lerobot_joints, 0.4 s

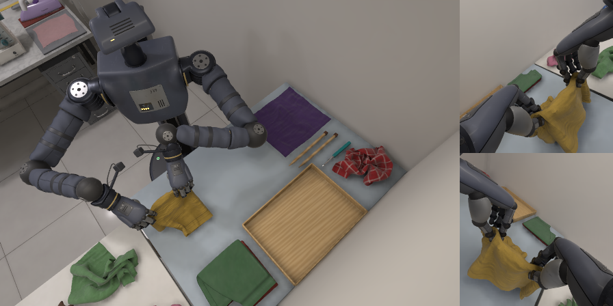R joints 71 44 -62 108 77 -62 20, 539 -71 932, -2 22 -97, 72 68 14, 4, tips 15 36 125, 22 54 127, 3 56 126, -13 47 122, -28 49 109. L joints 72 25 -68 126 36 -108 92, 484 32 933, 16 -15 -98, -98 -17 -13, 1, tips 15 -37 125, 22 -52 126, 3 -53 126, -13 -47 122, -27 -49 109. Torso joints 586. Base. Camera 871 203 1835, -48 4 -88, 23 97 -8
{"right_j1.pos": 70.8, "right_j2.pos": 43.7, "right_j3.pos": -61.8, "right_j4.pos": 107.9, "right_j5.pos": 76.8, "right_j6.pos": -62.1, "right_j7.pos": 19.6, "right_grip.pos": 4, "right_thumb_x.pos": 14.9, "right_thumb_y.pos": 35.7, "right_thumb_z.pos": 125.3, "right_index_x.pos": 22.2, "right_index_y.pos": 53.9, "right_index_z.pos": 126.7, "right_middle_x.pos": 3.1, "right_middle_y.pos": 56.1, "right_middle_z.pos": 126.4, "right_ring_x.pos": -12.6, "right_ring_y.pos": 46.7, "right_ring_z.pos": 122.0, "right_little_x.pos": -28.1, "right_little_y.pos": 49.1, "right_little_z.pos": 108.7, "left_j1.pos": 71.8, "left_j2.pos": 25.0, "left_j3.pos": -67.9, "left_j4.pos": 126.2, "left_j5.pos": 35.9, "left_j6.pos": -108.4, "left_j7.pos": 92.3, "left_grip.pos": 1, "left_thumb_x.pos": 15.1, "left_thumb_y.pos": -36.8, "left_thumb_z.pos": 124.6, "left_index_x.pos": 21.6, "left_index_y.pos": -52.3, "left_index_z.pos": 126.3, "left_middle_x.pos": 2.7, "left_middle_y.pos": -52.9, "left_middle_z.pos": 126.1, "left_ring_x.pos": -12.8, "left_ring_y.pos": -47.5, "left_ring_z.pos": 122.0, "left_little_x.pos": -27.3, "left_little_y.pos": -49.1, "left_little_z.pos": 109.4, "t1.pos": 585.9, "forward.pos": 0.0, "left.pos": 0.0, "turn_left.pos": 0.0}

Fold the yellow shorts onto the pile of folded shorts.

{"right_j1.pos": 70.9, "right_j2.pos": 43.7, "right_j3.pos": -61.8, "right_j4.pos": 107.9, "right_j5.pos": 76.9, "right_j6.pos": -62.1, "right_j7.pos": 19.4, "right_grip.pos": 0, "right_thumb_x.pos": 19.7, "right_thumb_y.pos": 75.6, "right_thumb_z.pos": 103.9, "right_index_x.pos": 18.4, "right_index_y.pos": 29.1, "right_index_z.pos": 115.1, "right_middle_x.pos": 4.4, "right_middle_y.pos": 43.8, "right_middle_z.pos": 120.5, "right_ring_x.pos": -12.6, "right_ring_y.pos": 46.6, "right_ring_z.pos": 122.0, "right_little_x.pos": -27.9, "right_little_y.pos": 48.9, "right_little_z.pos": 108.7, "left_j1.pos": 71.8, "left_j2.pos": 25.1, "left_j3.pos": -67.8, "left_j4.pos": 126.3, "left_j5.pos": 36.0, "left_j6.pos": -108.4, "left_j7.pos": 92.3, "left_grip.pos": 0, "left_thumb_x.pos": 20.4, "left_thumb_y.pos": -74.2, "left_thumb_z.pos": 105.3, "left_index_x.pos": 18.3, "left_index_y.pos": -28.0, "left_index_z.pos": 114.5, "left_middle_x.pos": 4.7, "left_middle_y.pos": -40.4, "left_middle_z.pos": 119.6, "left_ring_x.pos": -12.5, "left_ring_y.pos": -47.6, "left_ring_z.pos": 121.3, "left_little_x.pos": -27.1, "left_little_y.pos": -49.4, "left_little_z.pos": 109.4, "t1.pos": 585.8, "forward.pos": 0.0, "left.pos": 0.0, "turn_left.pos": 0.0}
